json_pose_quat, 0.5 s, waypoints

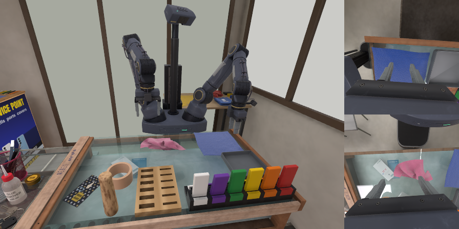R 389 -163 1094, 0 0 -100, -10 99 0, 92. L 402 285 1000, 0 0 -100, 100 3 0, 45. Base. Camera 1122 -107 1405, -91 8 -40, 8 100 2
{"right": {"position": [0.389, -0.163, 1.094], "rotation": [0.002, 0.052, -0.999, 0.001], "gripper": 0.092}, "left": {"position": [0.402, 0.285, 1.000], "rotation": [0.001, 0.695, 0.719, -0.001], "gripper": 0.045}, "base": [0.000, 0.000, 0.000]}

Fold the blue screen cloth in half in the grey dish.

{"right": {"position": [0.396, -0.050, 1.050], "rotation": [0.000, 0.342, -0.940, 0.003], "gripper": 0.046}, "left": {"position": [0.402, 0.285, 0.980]}}
